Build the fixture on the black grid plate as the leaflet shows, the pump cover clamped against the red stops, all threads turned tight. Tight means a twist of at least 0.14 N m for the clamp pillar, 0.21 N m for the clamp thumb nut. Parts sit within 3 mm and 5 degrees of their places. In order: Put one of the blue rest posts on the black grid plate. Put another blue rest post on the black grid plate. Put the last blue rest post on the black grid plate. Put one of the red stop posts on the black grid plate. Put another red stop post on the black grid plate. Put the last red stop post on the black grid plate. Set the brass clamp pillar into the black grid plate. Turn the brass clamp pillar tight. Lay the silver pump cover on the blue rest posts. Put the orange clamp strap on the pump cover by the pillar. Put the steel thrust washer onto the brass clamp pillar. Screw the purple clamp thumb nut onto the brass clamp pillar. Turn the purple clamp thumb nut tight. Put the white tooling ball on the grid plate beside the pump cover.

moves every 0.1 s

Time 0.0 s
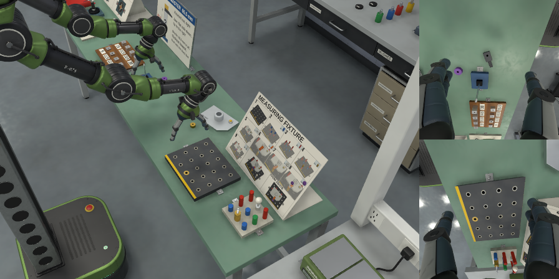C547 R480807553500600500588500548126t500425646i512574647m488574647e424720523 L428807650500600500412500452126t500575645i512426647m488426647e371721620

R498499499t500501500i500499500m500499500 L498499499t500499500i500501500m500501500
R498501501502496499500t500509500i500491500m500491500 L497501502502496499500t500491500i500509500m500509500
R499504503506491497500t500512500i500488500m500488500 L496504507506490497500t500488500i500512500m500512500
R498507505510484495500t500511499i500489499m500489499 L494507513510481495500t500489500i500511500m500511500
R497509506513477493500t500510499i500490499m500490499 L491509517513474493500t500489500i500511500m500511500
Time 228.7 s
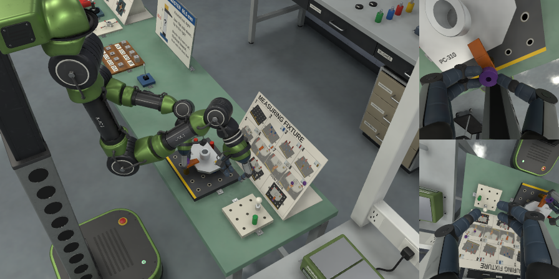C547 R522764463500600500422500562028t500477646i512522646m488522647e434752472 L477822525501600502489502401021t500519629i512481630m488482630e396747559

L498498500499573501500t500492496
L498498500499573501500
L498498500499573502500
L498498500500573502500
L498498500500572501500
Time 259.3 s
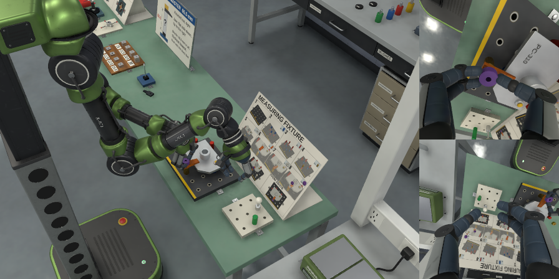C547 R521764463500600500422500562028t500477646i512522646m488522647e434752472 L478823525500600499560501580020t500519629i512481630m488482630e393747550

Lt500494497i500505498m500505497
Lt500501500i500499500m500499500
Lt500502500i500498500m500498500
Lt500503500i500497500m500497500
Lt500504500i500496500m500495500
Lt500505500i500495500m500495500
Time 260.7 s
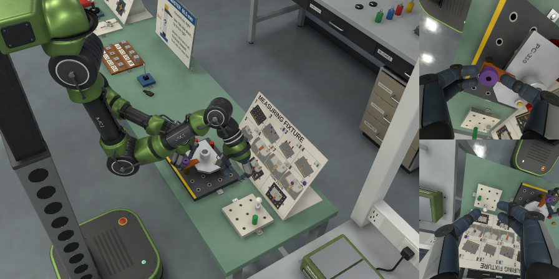C547 R522764463500600500422500562028t500477646i512522646m488522647e434752472 L478822525500600500560500580034t500526629i512475631m488475630e392747550

R515523512 L492465513500497500500
R522538517500499500500 L487462525500493500500
R526552520 L478469544500487500500
R529558522 L469478561500482500500
R530562523500499499500 L462487573500478500500
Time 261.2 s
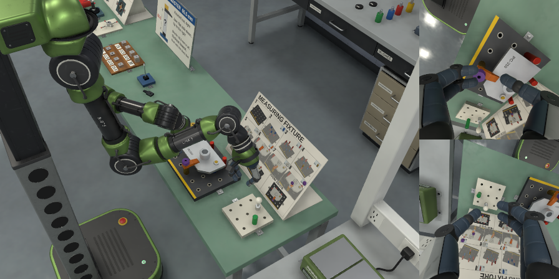C547 R530778469499600500421499562028t500477646i512522646m488522647e436752473 L473810536501600500551500586034t500526629i512475631m488475630e384750557

R530563523 L458492580500476500500
R530563523500499499500 L457495583501475501500
R530563523500499499500 L456496584501475501500
R528559521 L456497583501475501500
R524554519500499499500 L457497584501475500500
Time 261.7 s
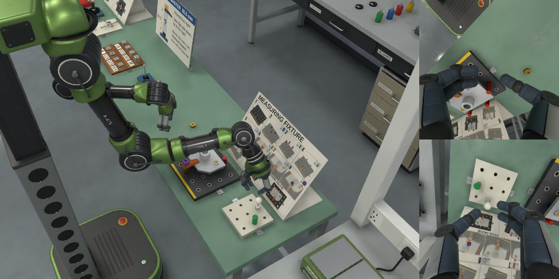C547 R542802478499600500420499561028t500477646i512522646m488522647e443750476 L457807567501600499521500598034t500526629i512475631m488475630e368754566

R518544514 L456497584501475500500
R511533510 L456496584501475500500
R505520505 L457496582501475501500
R502510503 L458497579501476501500
L464498568501480501500
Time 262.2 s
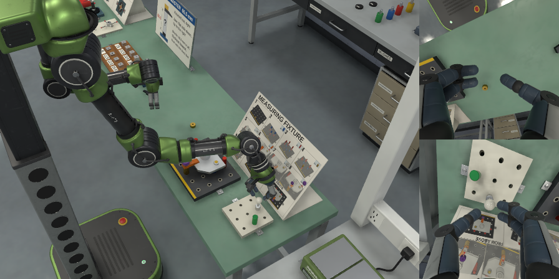C547 R547815481500600500420500560028t500477646i512522646m488522647e449748477 L441806599500600499489501599034t500526629i512475631m488475630e357754566

L471498555502484500500
L481499536502490500500
hold
hold
hold
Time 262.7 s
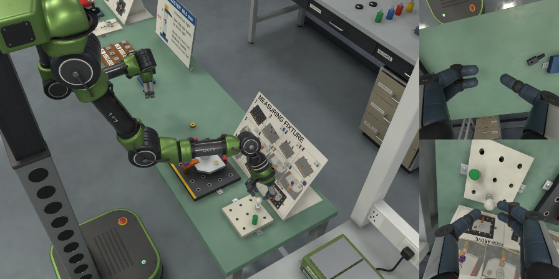C547 R547816482500600500420500560028t500477646i512522646m488522647e449748477 L433806613500600500475500597034t500526629i512475631m488475630e356754565

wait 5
R499498500
hold
hold
hold
R499509500
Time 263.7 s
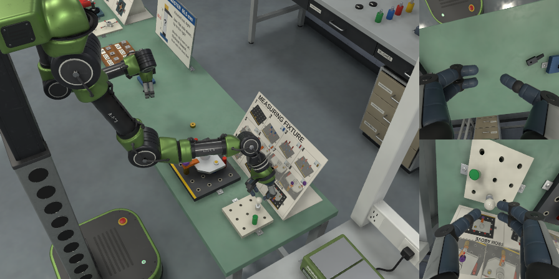C547 R547815482500600500420500560028t500477646i512522646m488522647e449748477 L433806613500600501475499597034t500526629i512475631m488475630e356754565

R499517499
R499522499
R499520499
R499513500
hold
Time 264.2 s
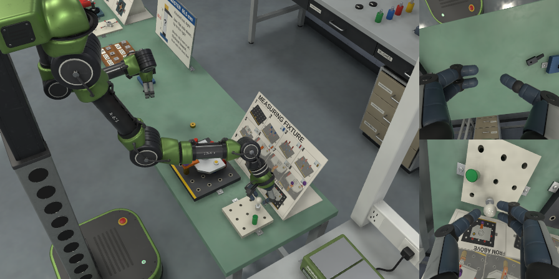C547 R547822482500600500420500560028t500477646i512522646m488522647e450748477 L433806613500600501475499597034t500526629i512475631m488475630e356754565

hold
hold
hold
Rt500506500i500495500m500494500
hold
Rt500506500i500495500m500494500
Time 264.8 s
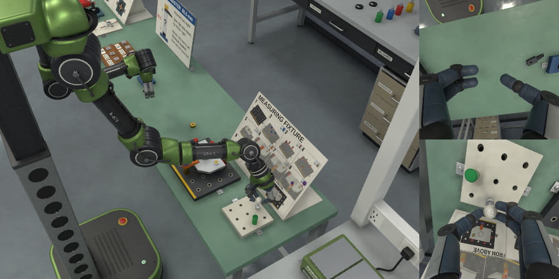C547 R547823482500600500420500560021t500481646i512519647m488518647e450748478 L433806613500600501475499597034t500526629i512475631m488475630e356754565

Rt500506500i500495500m500494500
Rt500503499i500498500m500498499
Rt500508496i500495498m500494497
Rt500513494i500491496m500491496
Rt500514494i500490496m500489496
R499494500
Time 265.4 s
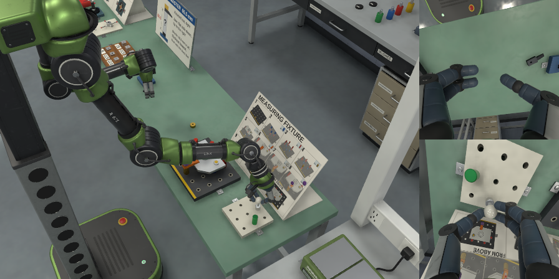C547 R547823482500600500420500560016t500484645i512517646m488517647e450748478 L433806613500600501475499597034t500526629i512475631m488475630e356754565

R499485500t500512495
R497474500
R494466502
R484467506
R470476512
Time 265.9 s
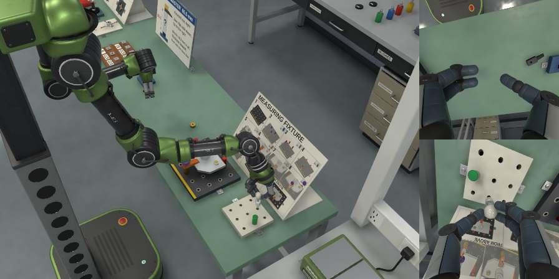C547 R546814482500600500420500560016t500484645i512517646m488517647e447749477 L433806613500600501475499597034t500526629i512475631m488475630e356754565

R454487518
R439497524
R429502527
R423504529
R421505530
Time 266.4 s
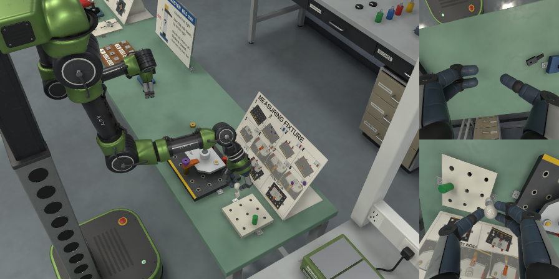C547 R527812489500600500420500560016t500484645i512517646m488517647e428753475 L433806613500600501475499597034t500526629i512475631m488475630e356754565

R421505530
R425506529
R433507525
R445509520
R460510514
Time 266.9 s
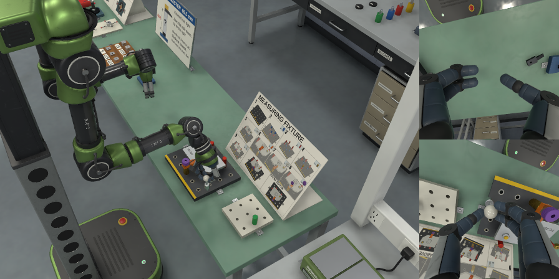C547 R497815501501600500420501560016t500484645i512517646m488517647e409753467 L433806613500600501475499597034t500526629i512475631m488475630e357754565

R475510509
R487506505
hold
L499499500
hold
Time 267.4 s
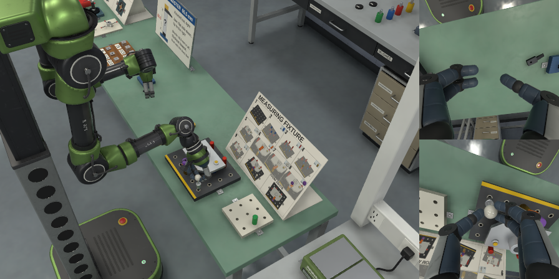C547 R491817503500600500420500560016t500484645i512517646m488517647e407753464 L433806613500600501475499597034t500526629i512475631m488475630e357754565

L499499500500499500500
Rt500511496i500489496m500489496
hold
L499500499500500500500
R500500499501500501500
R501500498502500503500
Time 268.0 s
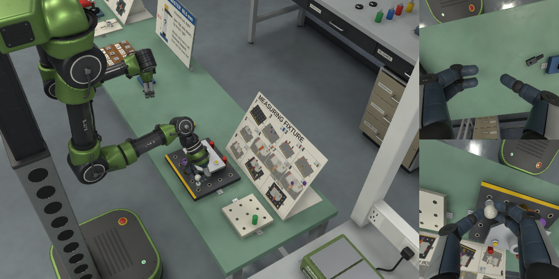C547 R491817503500600500420500560016t500484645i512517646m488516647e406753464 L433806613500600501474499597034t500526629i512475631m488475630e357754565

R501501498503500504500 L499499500
R501503498502500503500 L499499500
R500505499
R499506499
R499506499
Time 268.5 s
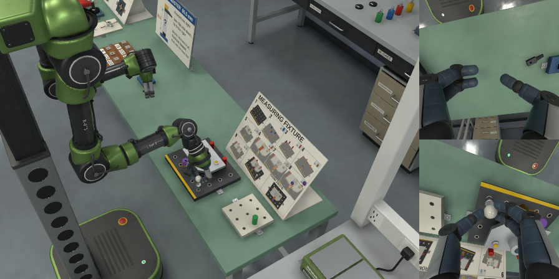C547 R491819503496600502420496560016t500484645i512517646m488516647e407753465 L433806613500600501474499597034t500526629i512475631m488475630e357754565

R499505499
R499505500
R499505500
R499506500
R499506500
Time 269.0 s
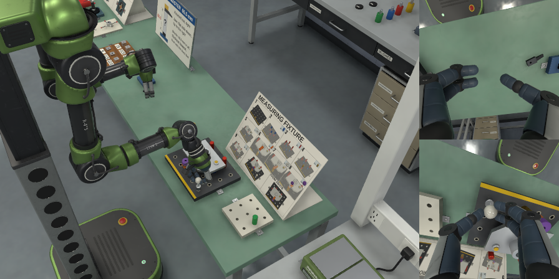C547 R491821503496600502420496560016t500484645i512517646m488516647e407753466 L433806613500600501474499597034t500526629i512475631m488475630e357754565

R499505499
hold
hold
hold
Rt500508497i500491497m500492497
Rt500503499i500497499m500497499
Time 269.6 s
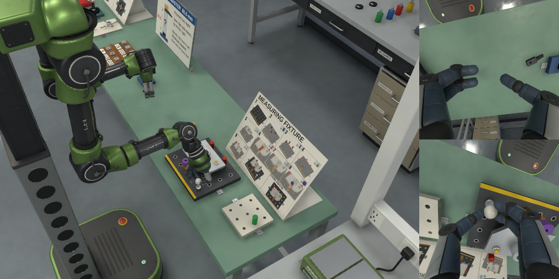C547 R491823503496600502420496560016t500484645i512517646m488516646e408753466 L433806613500600501474499597034t500526629i512475631m488475630e357754565

R499500500t500499500i500501500m500501500
Rt500498500i500502500m500502500
Rt500497500i500503500m500503500
Rt500496500i500504500m500504500
Rm500504500
Rt500497500
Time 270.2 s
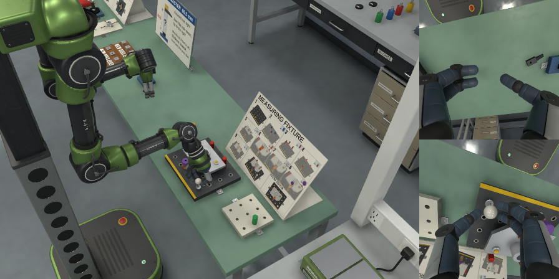C547 R491823503496600502420496560027t500478645i512522647m488522647e408753466 L433806613500600501474499597034t500526629i512475631m488475630e357754565

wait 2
R499497499t500499500
R499486499
R500472497
R502457488
R504449475499500499500
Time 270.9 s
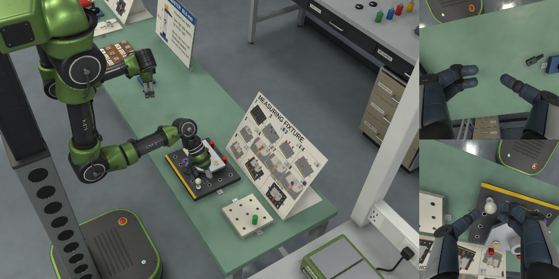C547 R491816502496600503420496560029t500477645i512523647m488523647e407753465 L433806613500600501474499597034t500526629i512475631m488475630e357754565

R507454458499500498500
R510465445498500497500
R510478444498500497500
R509486451
R505492467498500498500
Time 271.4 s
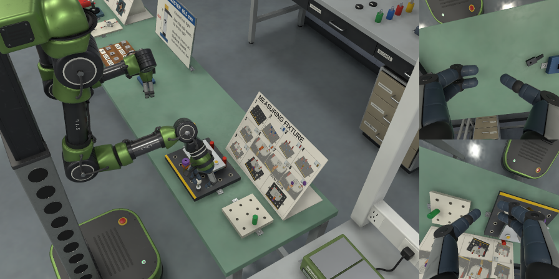C547 R495803484499600501420498560029t500476645i512523647m488523647e400752466 L433806613500600501474499597034t500526629i512475631m488475630e357754565

R503496482
hold
R500499497
hold
hold
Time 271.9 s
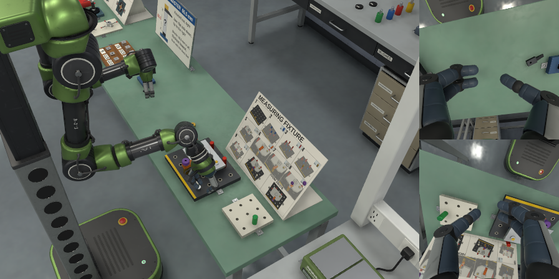C547 R496802480500600500420500560029t500476645i512523647m488523647e399752467 L433806613500600501474499597034t500526629i512475631m488475630e357754565

hold
hold
hold
hold
hold
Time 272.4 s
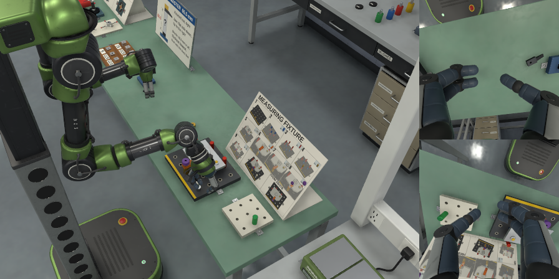C547 R496802480500600500420500560029t500476645i512523647m488523647e399752467 L433806613500600501474499597034t500526629i512475631m488475630e357754565

done
